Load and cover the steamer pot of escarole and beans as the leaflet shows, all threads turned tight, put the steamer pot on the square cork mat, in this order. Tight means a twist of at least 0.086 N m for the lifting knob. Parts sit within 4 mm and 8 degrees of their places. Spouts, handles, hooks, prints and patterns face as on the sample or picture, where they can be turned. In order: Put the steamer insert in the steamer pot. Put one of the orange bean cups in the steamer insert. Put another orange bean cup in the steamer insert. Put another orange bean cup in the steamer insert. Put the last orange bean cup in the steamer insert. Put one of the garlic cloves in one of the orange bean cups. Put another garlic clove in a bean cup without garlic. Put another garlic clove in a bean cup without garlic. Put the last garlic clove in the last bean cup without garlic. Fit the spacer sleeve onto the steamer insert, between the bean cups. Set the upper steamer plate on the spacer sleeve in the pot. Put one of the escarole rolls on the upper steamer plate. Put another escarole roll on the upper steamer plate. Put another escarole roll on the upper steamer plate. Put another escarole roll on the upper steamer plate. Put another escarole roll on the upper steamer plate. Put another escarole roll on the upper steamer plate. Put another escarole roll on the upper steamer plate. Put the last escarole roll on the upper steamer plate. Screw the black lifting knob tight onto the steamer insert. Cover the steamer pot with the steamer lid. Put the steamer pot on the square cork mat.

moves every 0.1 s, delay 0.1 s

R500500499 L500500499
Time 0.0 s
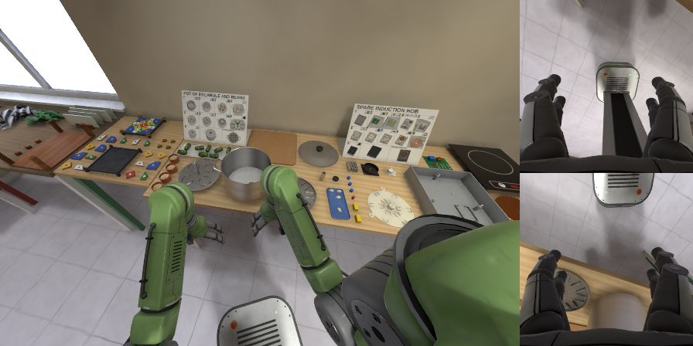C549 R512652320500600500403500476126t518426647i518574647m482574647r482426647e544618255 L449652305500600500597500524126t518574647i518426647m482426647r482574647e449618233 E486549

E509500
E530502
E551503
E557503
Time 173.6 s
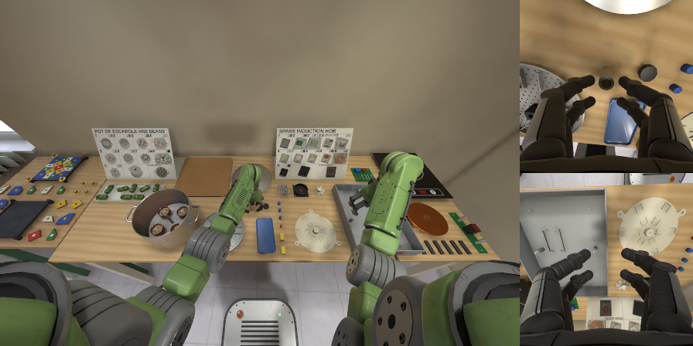C550 R603659336500600500400500500043t518470646i518530646m482530646r482470646e565616271 L490696359500600500599500515033t518525647i518475647m482475647r482525647e465624286 E500549

Lt500497500i500503500m500503500r500497500
Lt500495500i500505500m500505500r500495500
Lt500495500i500505500r500495500
Lt500495500i500505500m500505500r500495500
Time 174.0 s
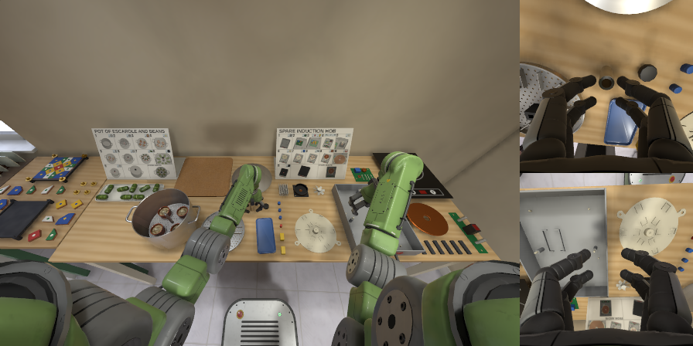C550 R603659336500600500400500500043t518470646i518530646m482530646r482470646e565616271 L490695359500600500599500515025t518521647i518479647m482479647r482521647e465624286 E500549

Lt500495500i500505500m500505500r500495500
Lt500495500i500505500m500505500r500495500
Lt500497500i500505500m500505500r500495500
Lt500500499i500500499m500505500r500495500
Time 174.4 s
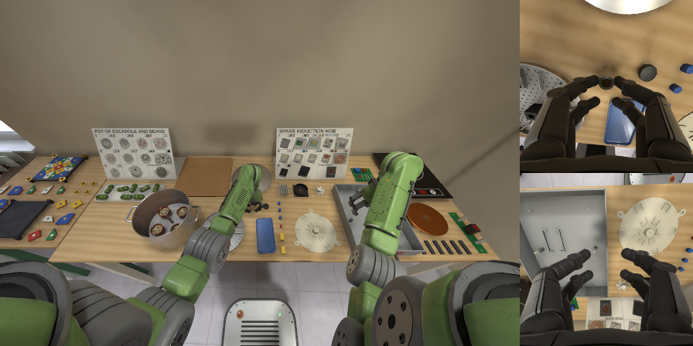C550 R603659336500600500400500500043t518470646i518530646m482530646r482470646e565616271 L490695359500600500599500515019t518517647i518482647m482485647r482515647e465624286 E500549

Li500500499m500505500r500495500
Lm500505500r500495500
Lt500492498i500512497m500508497r500492497
Lt500485495i500521492m500516492r500484492
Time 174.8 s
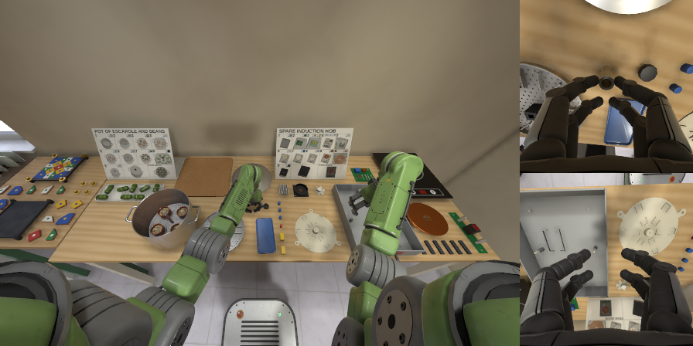C550 R603659336500600500400500500043t518470646i518530646m482530646r482470646e565616271 L490695359500600500599500515017t518516646i518483647m482492645r482508645e465624286 E500549

Lt500480492i500529487m500522487r500478487
L499495499i500527487m500518490
L499489499t500481492i500528487
L499481499i500527487r500483491
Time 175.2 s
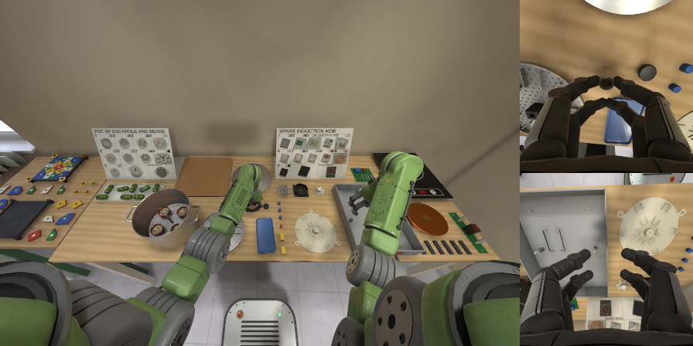C550 R603659336500600500400500500043t518470646i518530646m482530646r482470646e565616271 L490693359500600500599500515015t518515646i518484646m482495643r482505643e465623286 E500549

L499475499
L499477499
L499484499
L499492499
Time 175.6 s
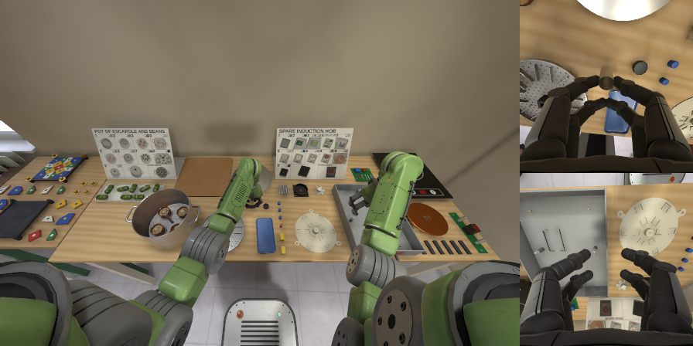C550 R603659336500600500400500500043t518470646i518530646m482530646r482470646e565616271 L490685359500600500599500515015t518515646i518484646m482495643r482505643e465620285 E500549

hold
hold
L499494499
L497486498500499500500
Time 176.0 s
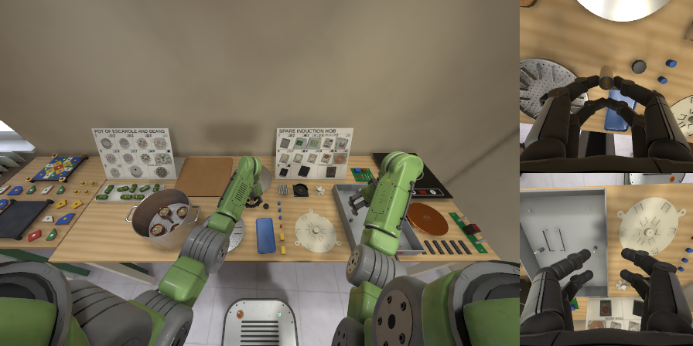C550 R603659336500600500400500500043t518470646i518530646m482530646r482470646e565616271 L490683359500600500599500515015t518515646i518484646m482495643r482505643e465620285 E500549

L490477497500497500500
L482470495500494500500
L469470493500491500500
L459473491500488500500
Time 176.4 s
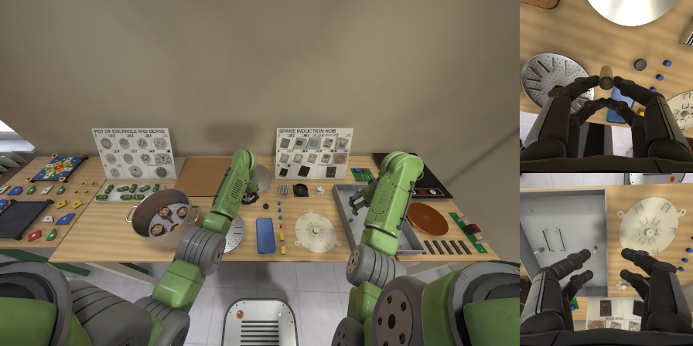C550 R603659336500600500400500500043t518470646i518530646m482530646r482470646e565616271 L483672357500600500597500523015t518515646i518484646m482495643r482505643e461617283 E500549

L454475490500486500500
L454477490499485500500
L454478491499485500500
L453479490499485500500
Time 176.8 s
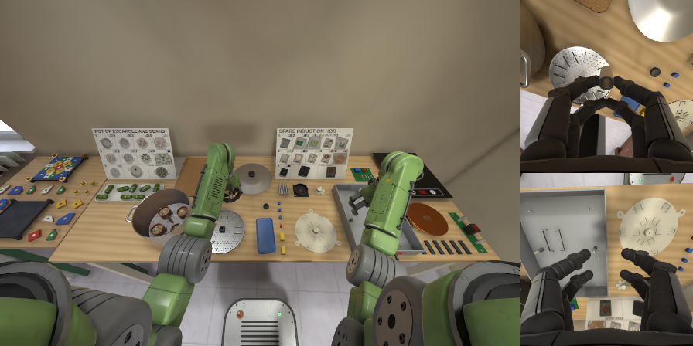C550 R603659336500600500400500500043t518470646i518530646m482530646r482470646e566616271 L461661353501600501589499546015t518515646i518484646m482495643r482505643e454614278 E500549

L452481490499485501500
L450484490499484501500
L449490489500484500500
L449494489500484500500
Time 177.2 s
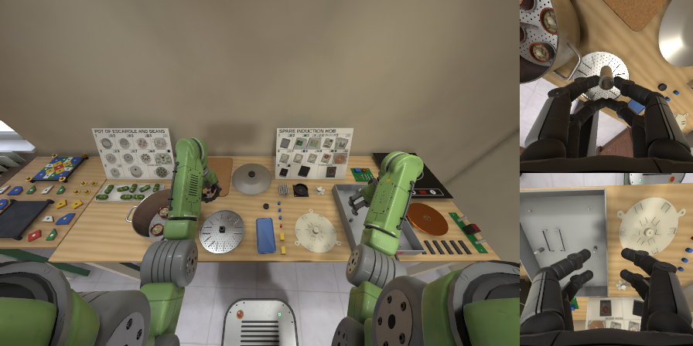C550 R603659336500600500400500500043t518470646i518530646m482530646r482470646e566616271 L442655349501600501577499563015t518515646i518484646m482495643r482505643e447611274 E500549

L449497489499483501500
L449499489499483501500
L449499489500484500500
L450499489500484500500
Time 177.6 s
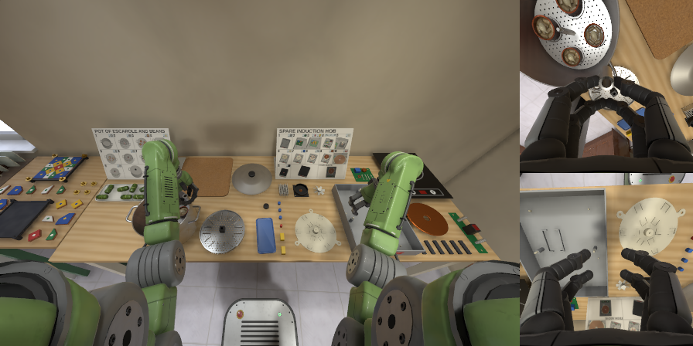C550 R603659336500600500400500500043t518470646i518530646m482530646r482470646e566616271 L418655345502600500557498582015t518515646i518484646m482495643r482505643e441611273 E500549

L451499489499484501500
L454501490499485501500
L463508492500489501500
L474516494500492501500
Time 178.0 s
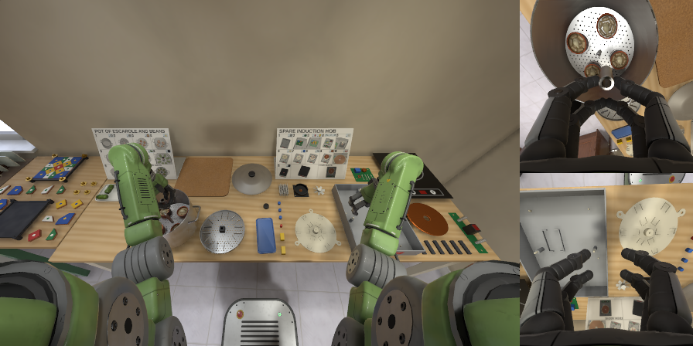C550 R603658336500600500400500500043t518470646i518530646m482530646r482470646e566616271 L401657341502600500540500591015t518515646i518484646m482495643r482505643e434611275 E500549

L487516496
L496513498501498501500
L500507499
L501502498500500500500
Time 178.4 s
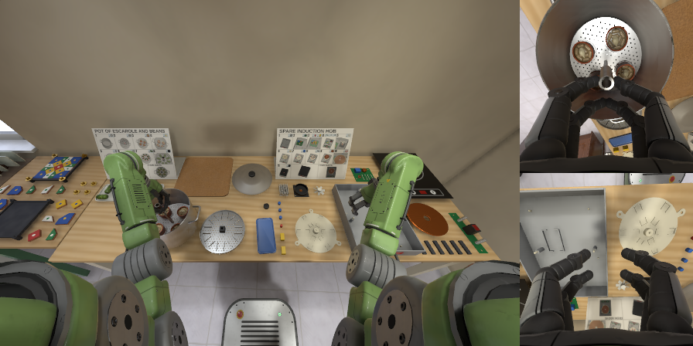C550 R603658336500600500400500500043t518470646i518530646m482530646r482470646e566616271 L397663341501600500536499593015t518515646i518484646m482495643r482505643e433615274 E500549

L501499498
hold
hold
hold
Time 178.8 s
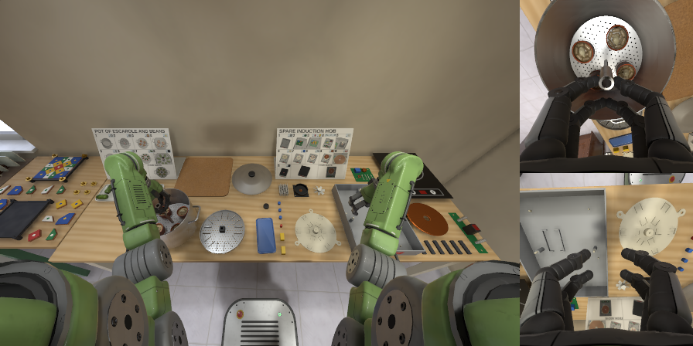C550 R603658336500600500400500500043t518470646i518530646m482530646r482470646e566616271 L397663341502600500536500593015t518515646i518484646m482495643r482505643e433615274 E500549

L501499499
hold
hold
hold
L502501498501500500500
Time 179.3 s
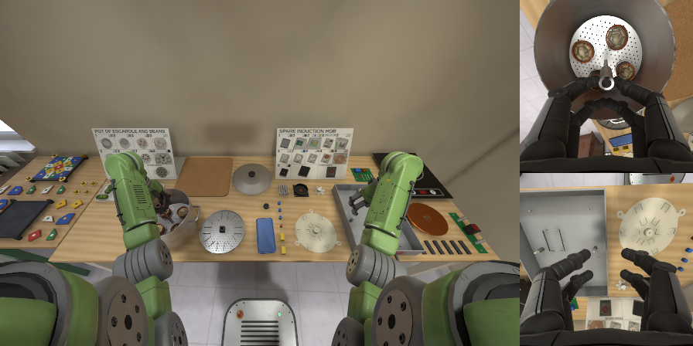C550 R603658336500600500400500500043t518470646i518530646m482530646r482470646e566616271 L398663341502600500536499593015t518515646i518484646m482495643r482505643e433615274 E500549

L503503497
L502506497501500500500
L501507498
L500509498
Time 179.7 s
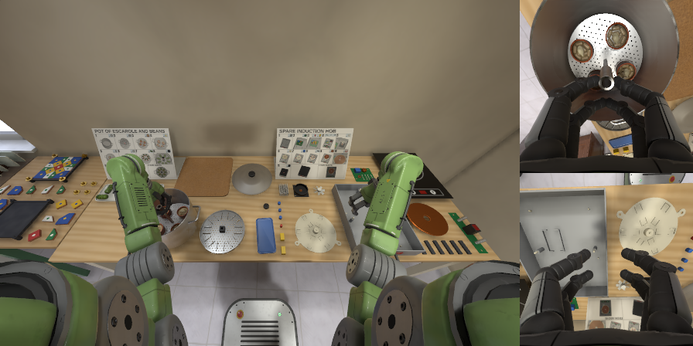C550 R603658336500600500400500500043t518470646i518530646m482530646r482470646e566616271 L399665340502600501536498593015t518515646i518484646m482495643r482505643e434617273 E500549

L499508499
L500508499
L501509499
L500514499
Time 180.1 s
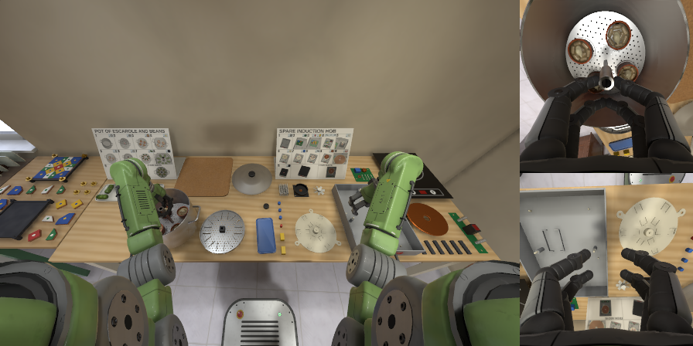C550 R603658336500600500400500500043t518470646i518530646m482530646r482470646e566616271 L398670340502600501536498593015t518515646i518484646m482495643r482505643e434619272 E500549

L500521499
L500526499
L500528499t501481491i499527488
L500527499
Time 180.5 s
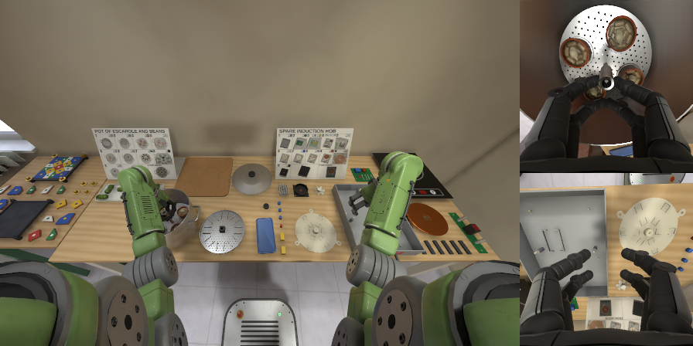C550 R603658336500600500400500500043t518470646i518530646m482530646r482470646e566616271 L398682340502600501536499593015t518515646i518484647m482495643r482505643e434624272 E500549

L500523499
L500516499
L500510499t500485493i499521491m500513493r500487493
Lt500495498i500507498m500505498r500495498
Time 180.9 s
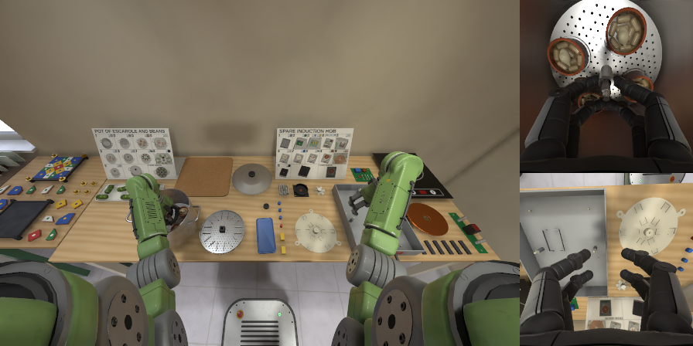C550 R603658336500600500400500500043t518470646i518530646m482530646r482470646e566616271 L398689340502600501536499593015t519515646i518484647m482495643r482505643e434627272 E500549

L500500499t500501500i500499500m500499500r500501500
Lt500501500i500499500m500499500r500501500
Lt500502500i500499500m500498500r500502500
Lt500502500i500498500m500498500r500502500
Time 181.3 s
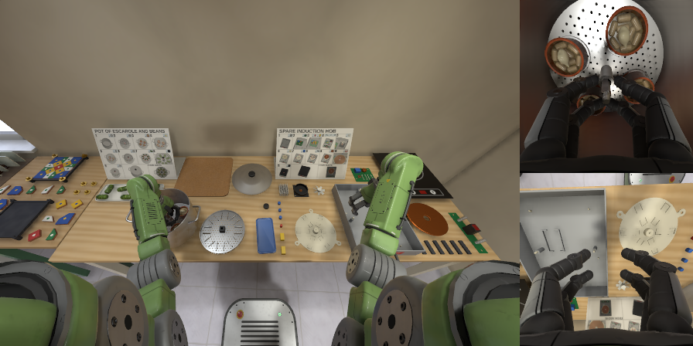C550 R603659336500600500400500500043t518470646i518530646m482530646r482470646e566616271 L398689340502600501536498593020t519517647i518482647m482493644r482507644e434627272 E500549

Lt500505500i500495500m500492501r500508501
Lt500506500m500489502r500511502
Lt500504500i500497499m500489502r500512502
Lt500501500m500492502
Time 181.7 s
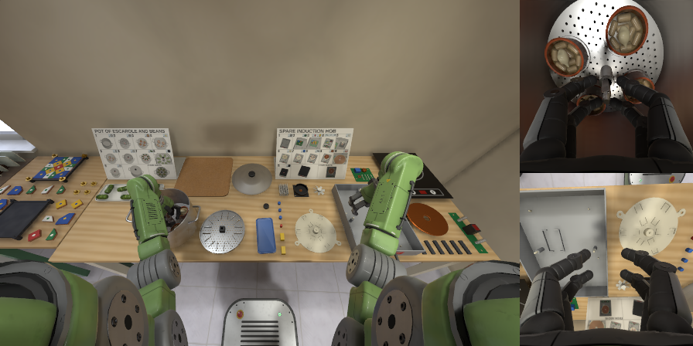C550 R603659336500600500400500500043t518470646i518530646m482530646r482470646e566616271 L398689340502600501536498593030t519523647i518478647m482483645r482517645e434627272 E500549

L500498499m500495501r500505501
L500493499m500497501r500503501
L500488499
L500486499
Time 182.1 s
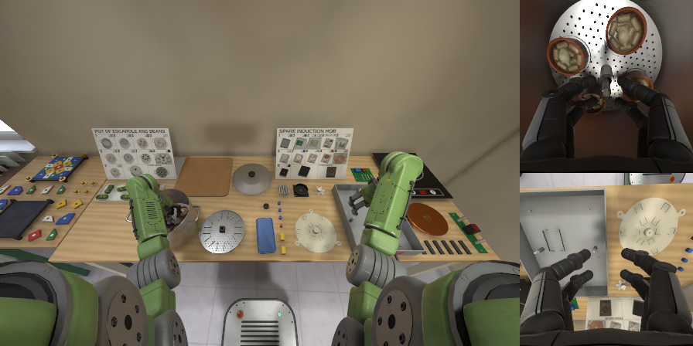C550 R603659336500600500400500500043t518470646i518530646m482530646r482470646e566616271 L398686340501600501536498593029t519523647i518477646m482479647r482522647e434626272 E500549

L500486498m500499500
L500491499
hold
hold
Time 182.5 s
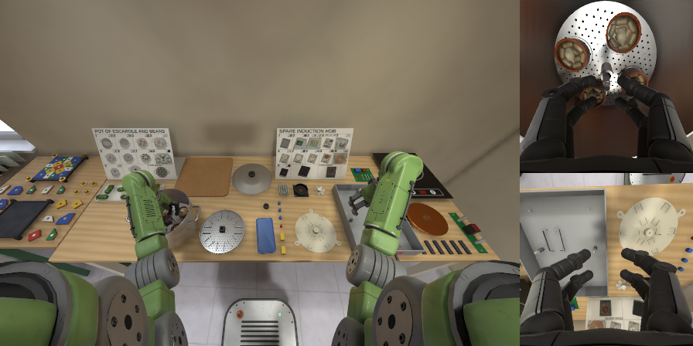C550 R603659336500600500400500500043t518470646i518530646m482530646r482470646e566616271 L398683340502600501536498593029t519523647i518477646m482478647r482522647e434625272 E500549

L500499499
L500499499500499500500t500497500i500502500m500502500r500498500
L500499499500495500500t500496499i500504499m500505499r500495499
L500499500500490500500t500489496i500515495m500515495r500485495
L501499502499483501500t500498499i500502499m500503499r500497499
